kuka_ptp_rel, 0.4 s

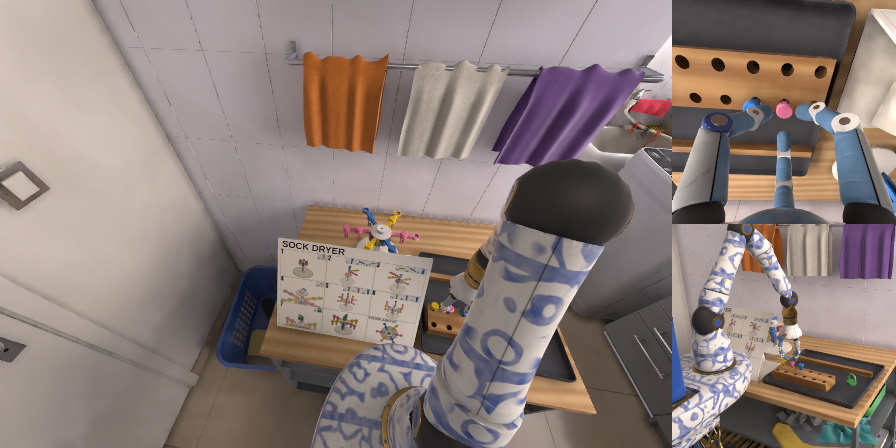R joints 8 27 -16 130 18 25 -101, 383 -131 93, 1 0 -100, 46 89 1, 32, tips 0 -24 146, 21 12 147, -21 12 146. Torso joints 595. Base. Camera 17 164 797, 66 11 -74, 17 -99 0

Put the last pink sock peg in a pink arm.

PTP_REL {A1 1.47, A2 3.71, A3 2.11, A4 -0.52, A5 1.15, A6 -2.93, A7 -1.16}
GRIP(20.1)
SET_thumb({thumb_x 0.0, thumb_y 4.9, thumb_z 0.2})
SET_index({index_x -4.9, index_y -3.0, index_z 0.0})
SET_middle({middle_x 5.7, middle_y -3.1, middle_z 0.6})
